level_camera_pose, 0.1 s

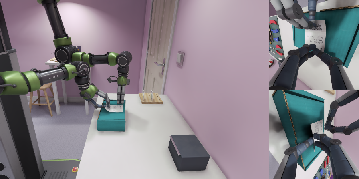R -121 396 690, 78 63 5, 63 -78 4, 0, tips 0 -7 145, 12 5 146, -12 7 146. L -52 385 723, -3 85 -53, -5 53 85, 0, tips 0 4 144, 12 -4 146, -12 -5 146. Base. Camera 1304, 3 39 92, 100 -7 0
R470599423578563505563422504000t500500500i500500500m500500500 L487596431497585447495553585000t500500500i500500500m500500500 B500500500

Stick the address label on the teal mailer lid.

Rt500508496i500494497m500493497 L488601425497585447495553585000i500501500
